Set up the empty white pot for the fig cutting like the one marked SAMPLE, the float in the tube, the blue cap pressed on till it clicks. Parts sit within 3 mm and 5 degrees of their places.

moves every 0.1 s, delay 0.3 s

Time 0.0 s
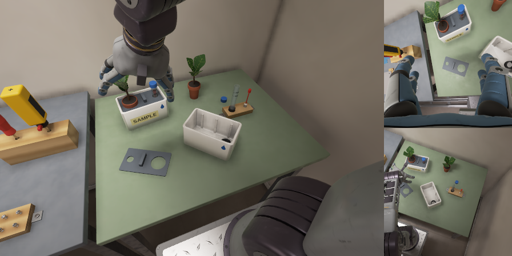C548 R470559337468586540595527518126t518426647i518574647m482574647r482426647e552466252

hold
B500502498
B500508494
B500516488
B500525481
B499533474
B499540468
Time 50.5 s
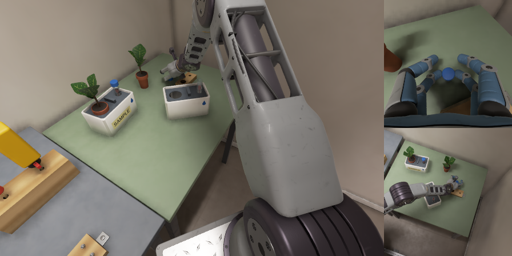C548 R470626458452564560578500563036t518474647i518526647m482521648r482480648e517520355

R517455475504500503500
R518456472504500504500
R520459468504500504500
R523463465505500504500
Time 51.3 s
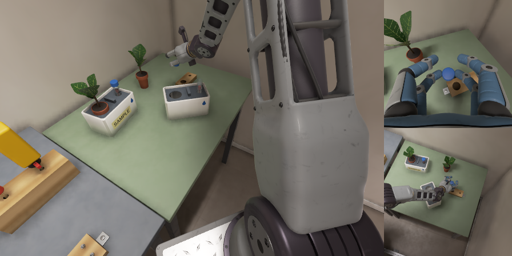C548 R483594440448554566578499563036t518474647i518526647m482521648r482480648e526493336

R531490454507499506500
R531495453507499506500
R530500454507500506500
R529504456507500505500
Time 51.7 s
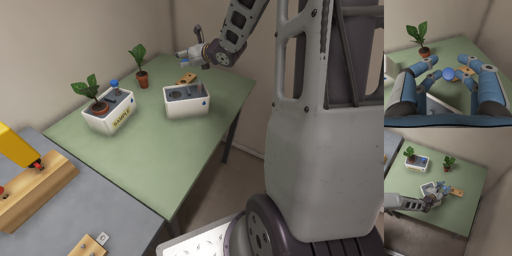C548 R493586424444544570578500563036t518474647i518526647m482521648r482480648e534482323

R524506464505500504500
R517505475504500503500
R508504487502499502500
hold
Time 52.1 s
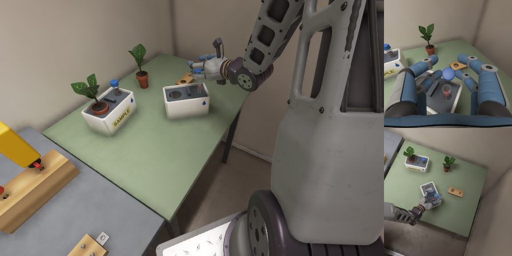C548 R507585403441531574578499563036t518474647i518526647m482521648r482480648e541479318

hold
hold
hold
hold
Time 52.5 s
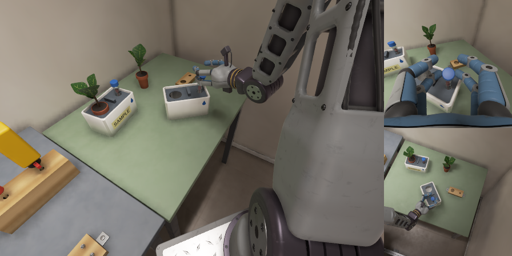C548 R510586398440528575578500563036t518474647i518526647m482521648r482480648e545480319

hold
hold
hold
R501500500
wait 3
R499502500497500498500
R499504499495500495500
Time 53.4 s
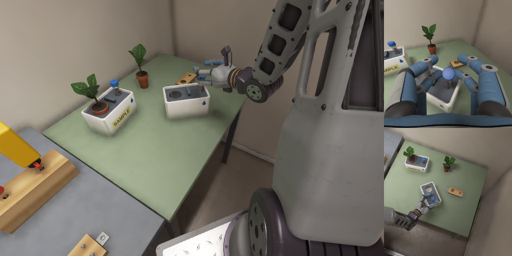C548 R510586399439528575578500563036t518474647i518526647m482521648r482480648e545480319

R498506499496500496500
R498507501
R498505503
R498501503
R497500503498500498500
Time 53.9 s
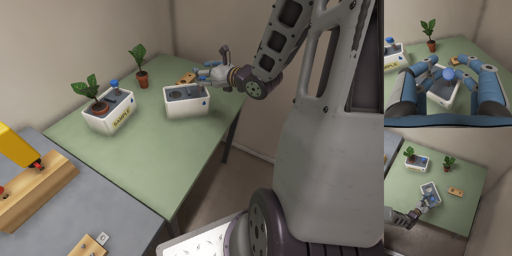C548 R510588398441534573578499563036t518474647i518526647m482521648r482480648e544478317

R496500504496500497500
R496499505492500494500
R496500505488500491500
R496500504486500488500
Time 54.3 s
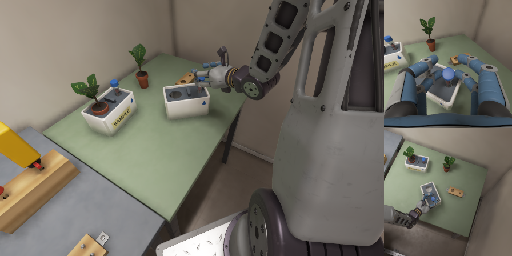C548 R509589399441535573578500563036t518474647i518526647m482521648r482480648e543479318

R496500505486500488500
R497501504488500490500
R499502503490501491500
R500503501492501493500
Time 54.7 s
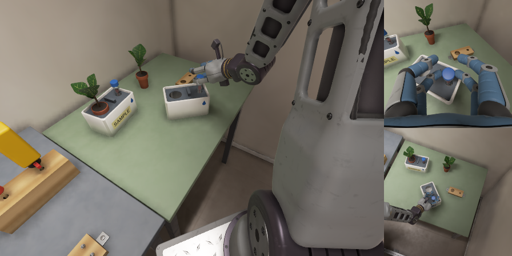C548 R507590401446552566577500563036t518474647i518526647m482521648r482480648e540475311

R500503500495500496500
R500503500497500498500
R500501500
hold
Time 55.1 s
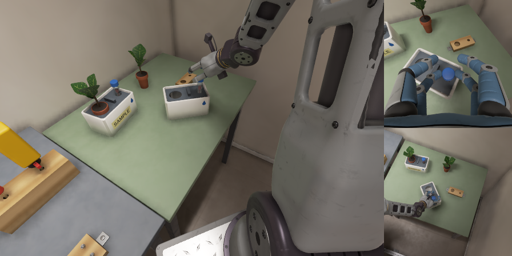C548 R507591402454568558578499563036t518474647i518526647m482521648r482480648e538474308

hold
Rt500510501i500495501m500507500r500493500
hold
Rt500511500i500494501r500494499
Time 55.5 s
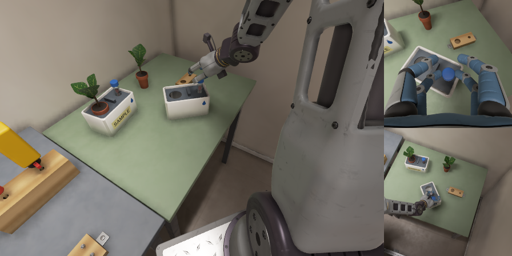C548 R507591402455570556578499563036t518474647i518526647m482521648r482480648e537474308

Rt500512498i500493500m500506499r500494499
Ri500492499m500503499
Ri500492499
Ri500492498
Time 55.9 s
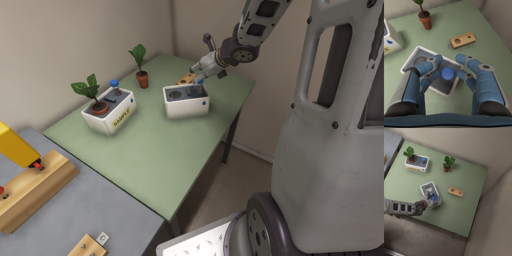C548 R507591402455570556578499563023t518483648i518523648m482526648r482475648e538474308

Rt500501500i500492499
Ri500493499
Rr500500499
hold
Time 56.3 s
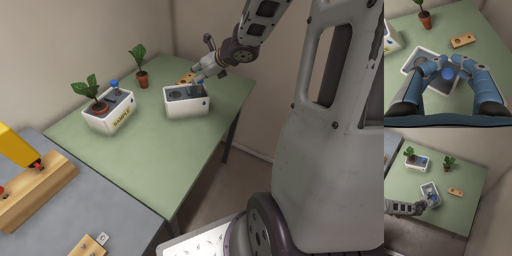C548 R507591402455570556578500563003t518493646i518513647m482530647r482470647e538474308

hold
R504503495
R507506490
R509507488
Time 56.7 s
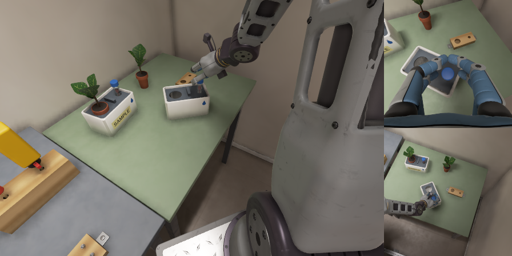C548 R507591402455570556578500563000t518493646i518508646m482530647r482471647e538474308

R507507490
R505508494
R502511498
R500512499
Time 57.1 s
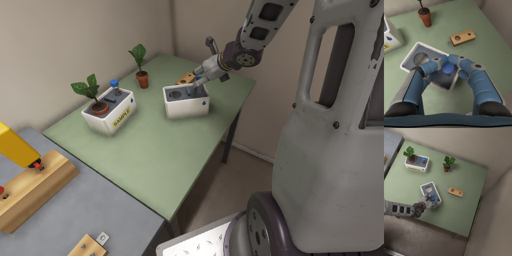C548 R509593400455570556578499563000t518493646i518507646m482530647r482470646e538473307

R500515499i500498498
R500518499t499502499i500497498
R500521499
R500521498t497501500i500498500
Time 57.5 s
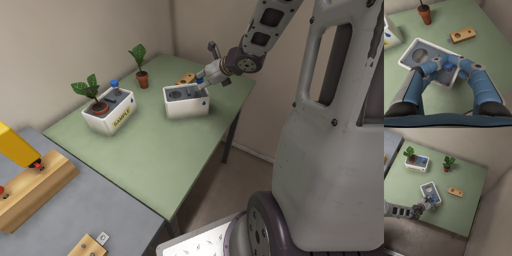C548 R510596398455569557578499563000t519493646i518507646m482530647r482470646e539474309

Rt496501501
hold
hold
R500521498
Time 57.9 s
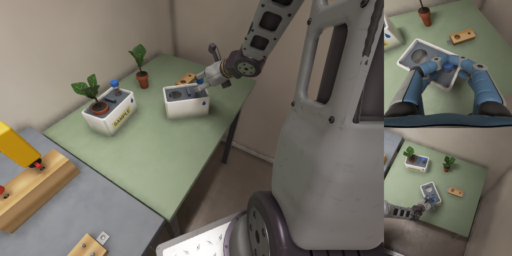C548 R510596399454567558578499563000t520494645i518508644m482530647r482470646e539475311

R500523498
hold
hold
R500508498t499500500i500498500
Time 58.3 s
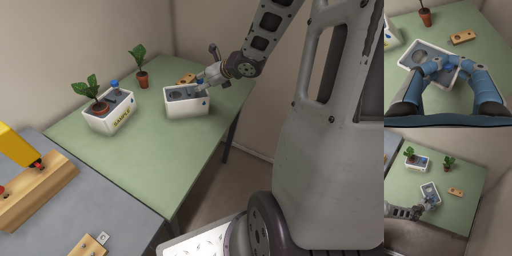C548 R510596399453566559578499563000t520495645i518508644m482530647r482470646e539475311

R500491498i500499500
R496471496497501498500t500499500i500501500
R491452495501501500500t500496500i500504500m500502500r500498500
R481448494503503502500t500488501i500511501m500505500r500494500
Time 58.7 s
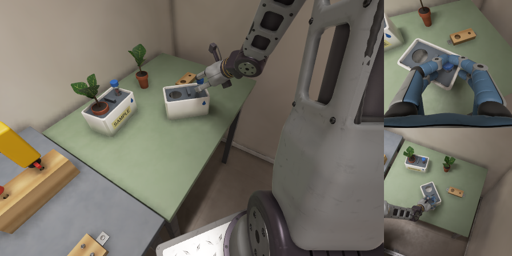C548 R511596398454568558578499563000t519495645i518508644m482530647r482470646e540475310

R472455496504504504500t500482501i500514501m500508499r500491500
R463476500506505505500t499482501i500516501m500510499r500489500
R461497504507505505500t499485500i500514501m500511499r500489500
R460511509506505505500t500488500i500513501m500511500r500488500
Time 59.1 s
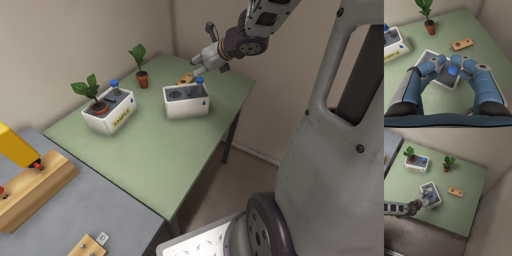C548 R507581396455567559579499561007t519489645i518513645m482531647r482469646e538469295

R458513514507505505500t500489500i500513501m500511500r500488500
R455517519508505505500t500489500i500513500m500511500r500488500
R454517524508506505500t500491500i500510500m500509500r500491500
R454516529508506505500t500494500m500505500r500495500
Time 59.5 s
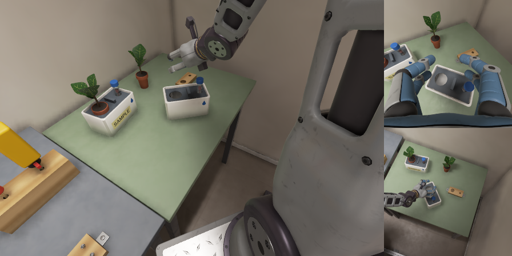C548 R489576398455557568584500555049t518467646i518532646m482545646r482453647e533468293

R454517531507505504500i500503500m500501500r500499500
R455520532507505504500m500499500r500501500
R459527530506504503500m500498500r500502500
R463535528505503503500m500497500r500503500
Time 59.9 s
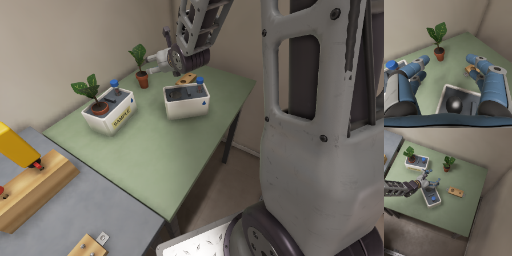C548 R473582407457548577587500549070t518457646i518543647m482555647r482444647e521475307

R468541526505503502500m500497500r500503500
R471543524504503502500m500497500r500503500
R476538519503502502500m500497500r500503500
R482528514503501502500m500497500r500503500
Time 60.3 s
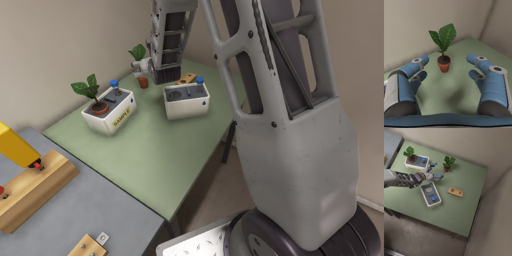C548 R454594421460539583590500543072t518456646i518544647m482553647r482446647e507488322

R490516508502501501500m500497500r500504500
Rm500497500
Rm500497500r500503500
Rm500497500r500503500
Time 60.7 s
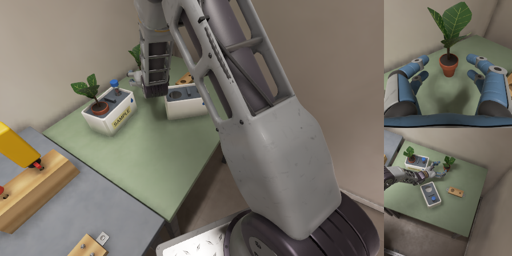C548 R445608428462534586591500541072t518456646i518544647m482549646r482449647e495503334

Rm500497500r500503500
Rr500503500
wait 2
R497502508r500501500
R494504517
R492506523
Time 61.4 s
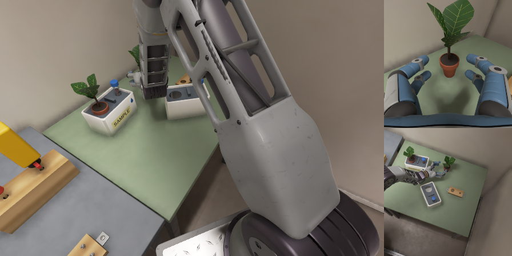C548 R445609428462534586591500540072t518455646i518544647m482545646r482455647e494505335

R491505524
R492505523
R493505519
R496503512
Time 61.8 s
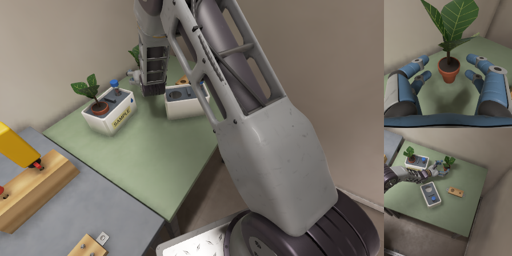C548 R442611435462534586591500540072t518455646i518544647m482545646r482455647e494509337

hold
hold
hold
Rt500504500i500497500m500491500r500509500
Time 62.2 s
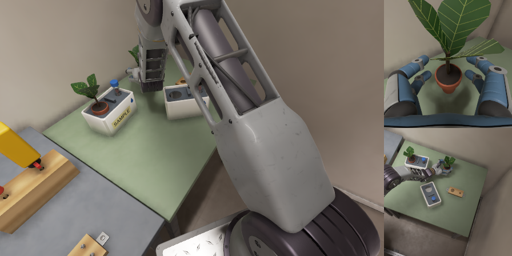C548 R440612442462534586591500540072t518455646i518544647m482545646r482455647e493514340

Rm500489500r500511500
Rt500503500m500489500r500511500
Rm500491500r500509500
Rm500492500r500507500
Rm500490499r500510499
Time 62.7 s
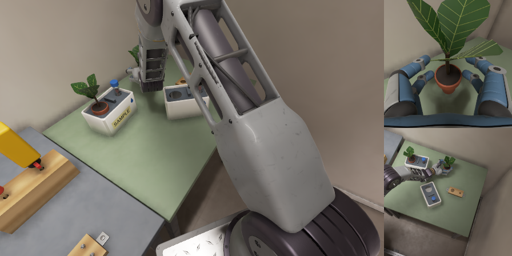C548 R440612442462534586591500540068t518458646i518542647m482538647r482461647e493514341

Rm500489499r500511499
Rm500488498r500512498
Rm500487498r500513498
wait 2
R500489500
R502478497
R510470488500504500500
R520472478500508500500
R527470471500511500500
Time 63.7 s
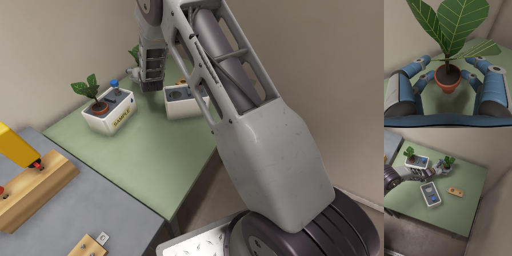C548 R440611442462534586591500540066t518459646i518541647m482534647r482466647e493513340

R530471468500513500500
R530471466500513500500
R531472465500514499500
R533473464500514499500
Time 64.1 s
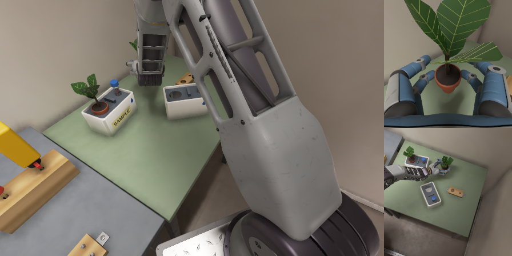C548 R445601436468534588594500534066t518459646i518541647m482534647r482466647e496501332

R533475463500514500500
R534479463500515500500
R534484463500515500500
R535494463500515500500
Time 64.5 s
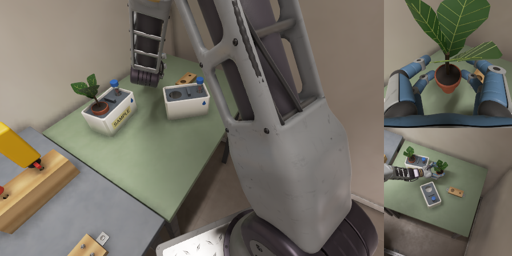C548 R460588421487534593599500514066t518459646i518541647m482534647r482466647e500488318

R534503464500515500500
R527510471500512499500
R518510480500509499500
R510507490
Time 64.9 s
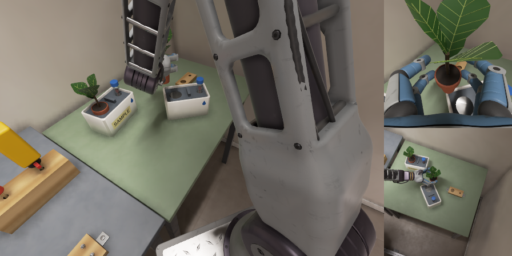C548 R475581405505534594600501494066t518459646i518541647m482534647r482466647e504480307

hold
hold
hold
hold
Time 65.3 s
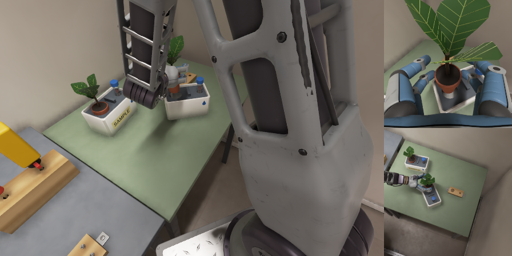C548 R483584396518534592598500481066t518459646i518541647m482534647r482466647e503480305

hold
hold
R500510500
R500520500
R500528500
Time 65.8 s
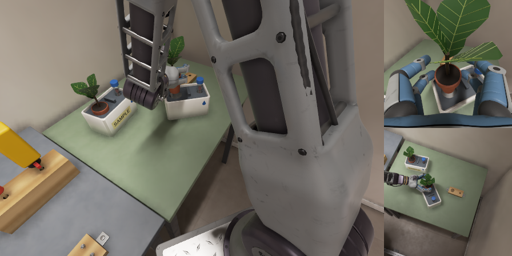C548 R484585396518534592598500481066t518459646i518541647m482534647r482466647e503480305

R501527499
R500524500
R500519500
R500515500
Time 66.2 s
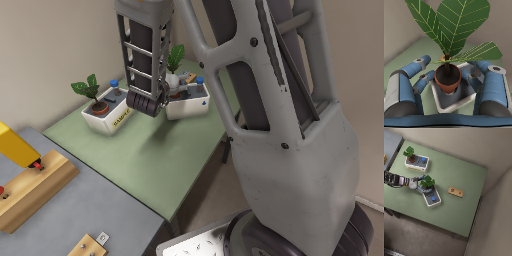C548 R484593396518534592598500481066t518459646i518541647m482534647r482466647e499483309

R500513500
R500507500
R500503500
hold
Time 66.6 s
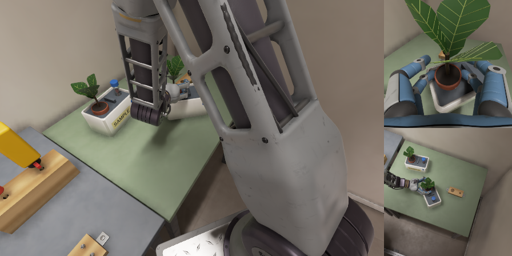C548 R484601396518534592598500481066t518459646i518541647m482534647r482466647e494489315

hold
Rm500511500r500489500
Rm500512500r500488500
Rm500512500r500487500
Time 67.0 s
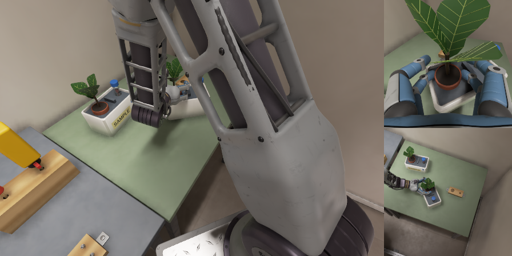C548 R484602396518534592598500481066t518459646i518541647m482534647r482466647e493491316

Rm500504499r500494499
Rm500500499r500501499
Rm500498499r500505500
Rm500496500
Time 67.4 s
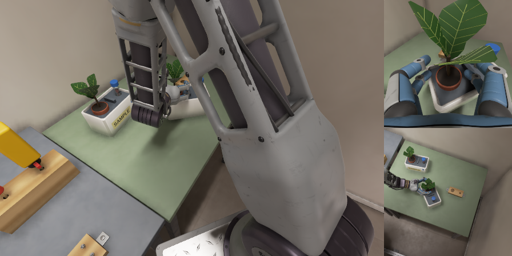C548 R484602396518534592598500481066t518459646i518541647m482543647r482456647e493490316

Rm500498500
Rm500499501
Rr500501500
hold
hold
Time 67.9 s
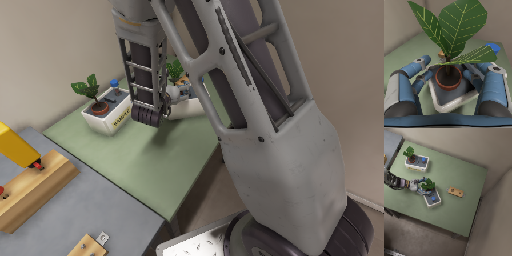C548 R484602396518534592598500481066t518459646i518541647m482541647r482458647e493490316

R498493488
R495485474
R492478461
R491476455m500500499
R491470452
R492467455
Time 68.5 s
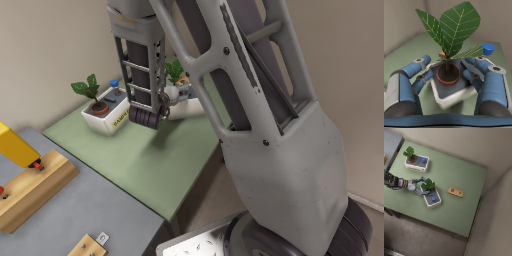C548 R483599391518534592598500481066t518459646i518541647m482540647r482459647e493488312

R493470464m500501500
R495478474
R497488486
hold
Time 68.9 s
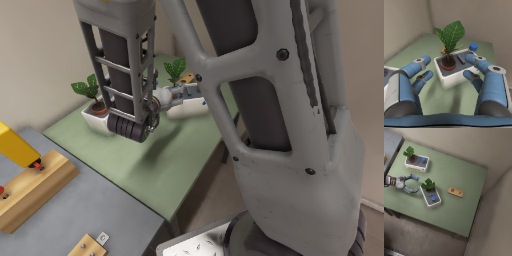C548 R479587373517534592598500482066t518459646i518541647m482540647r482459647e497478294

R500499500
R500500500
hold
hold
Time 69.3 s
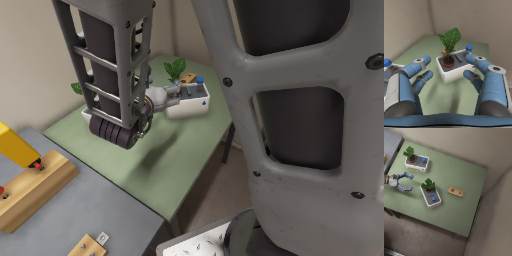C548 R478581366518534592598500481066t518459646i518541647m482541647r482459647e501474287

hold
hold
hold
hold
hold
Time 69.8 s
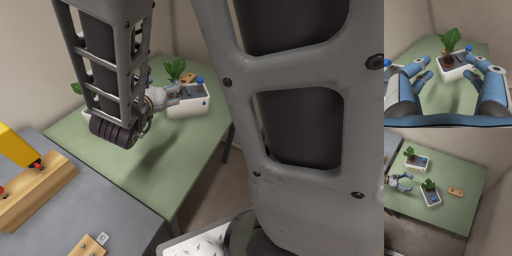C548 R478581366518534592598500481066t518459646i518541647m482541647r482459647e501474287

hold
hold
hold
hold
